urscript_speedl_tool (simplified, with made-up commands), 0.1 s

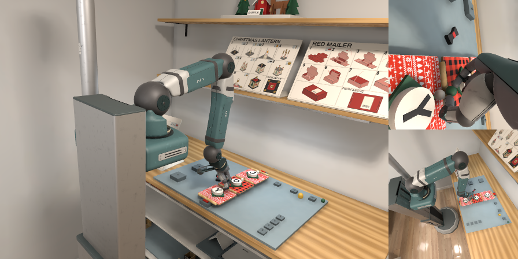R 197 656 1200, 42 90 -15, 21 6 97, 11, tips 18 28 107, 17 64 109, 7 44 65. Base. Camera 1582, 2 30 95, 100 -5 0

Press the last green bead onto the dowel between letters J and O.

speedl(in_tool([-0.038, -0.005, -0.083, 0.00, 0.00, 0.00]), a=5)
rq_move(230)
set_thumb([0.000, 0.000, 0.000])
set_index([0.000, 0.000, 0.000])
set_middle([-0.010, -0.004, 0.018])
set_base([0.000, 0.000, 0.00])
